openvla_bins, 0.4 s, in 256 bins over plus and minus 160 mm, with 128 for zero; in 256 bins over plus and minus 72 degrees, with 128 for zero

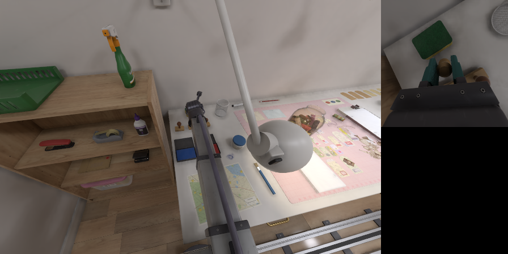R 32 -92 817, 9 3 100, 99 9 -9, 28. Base. Camera 618, 0 -67 -75

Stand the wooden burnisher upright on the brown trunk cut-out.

200 121 115 141 139 136 0 128 128 128
